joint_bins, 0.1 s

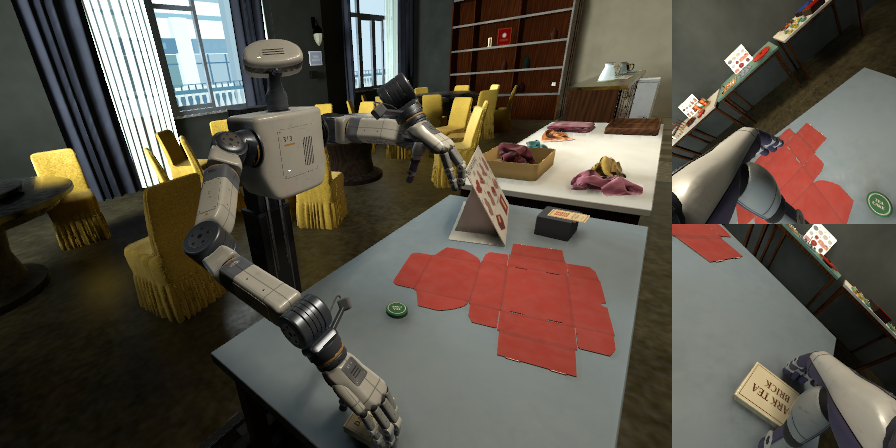R joints 51 41 -47 51 67 -47 -13, 703 -418 16, 0 0 -100, 99 17 0, 87, tips 15 -5 125, 21 97 125, 4 98 125, -13 99 121, -27 97 106. L joints 87 6 -63 81 47 -101 60, 624 -37 351, 0 0 -100, -100 0 0, 96, tips 15 12 123, 21 -106 124, 4 -106 125, -13 -107 122, -28 -104 102. Torso joints 694. Base. Camera 981 -750 597, -63 66 -40, 75 66 -8

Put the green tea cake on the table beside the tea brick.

133 134 122 136 130 124 135 233 128 128 128 128 128 128 128 128 128 128 128 128 128 128 128 128 128 128 128 128 128 128 255 128 128 128 128 128 128 128 128 128 128 128 128 128 128 128 127 128 128 128
